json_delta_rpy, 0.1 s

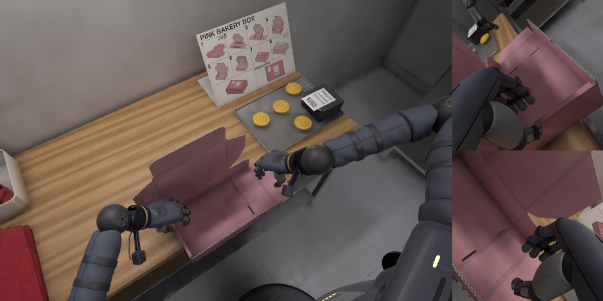R 452 -170 935, -3 -1 -100, 93 36 -3, 39, tips 15 19 125, 21 74 126, 4 73 126, -13 74 121, -27 76 109. L 490 137 901, 0 -9 -100, 9 99 -9, 28, tips 16 -25 124, 21 -69 125, 4 -67 125, -12 -65 121, -28 -68 109. Base. Camera 189 154 1728, 45 -29 -84, -54 -84 0

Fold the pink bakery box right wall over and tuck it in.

{"right": {"position": {"x": 11.9, "y": -7.9, "z": -5.0}, "rotation": {"roll": -0.3, "pitch": -0.1, "yaw": -1.9}}, "left": {"position": {"x": -3.6, "y": -12.5, "z": 1.4}, "rotation": {"roll": 1.6, "pitch": 0.1, "yaw": 3.6}, "grip": 0.30}}
